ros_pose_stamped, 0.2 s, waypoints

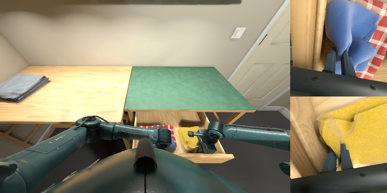R 305 -316 688, -5 0 -100, 100 -1 -5, 11. L 309 -75 701, 14 1 -99, 99 -2 14, 12. Base. Head 0 45. Camera 111 0 1315, 71 0 -71, 0 -100 0
right_pose: {position: {x: 0.3054, y: -0.3164, z: 0.6881}, orientation: {x: -0.711, y: -0.703, z: 0.016, w: 0.016}}
right_gripper: {position: 0.0106}
left_pose: {position: {x: 0.3086, y: -0.0750, z: 0.7005}, orientation: {x: 0.711, y: 0.700, z: 0.054, w: 0.046}}
left_gripper: {position: 0.0121}
base: {forward: 0.0000, left: 0.0000, turn_left: 0.000}
head: {pan: 0.001, tilt: 0.787}

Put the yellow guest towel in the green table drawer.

right_pose: {position: {x: 0.3174, y: -0.3144, z: 0.6861}, orientation: {x: -0.711, y: -0.704, z: -0.003, w: -0.003}}
right_gripper: {position: 0.0052}
left_pose: {position: {x: 0.3206, y: -0.0749, z: 0.6965}, orientation: {x: 0.711, y: 0.700, z: 0.052, w: 0.044}}
left_gripper: {position: 0.0079}
head: {pan: 0.002, tilt: 0.786}
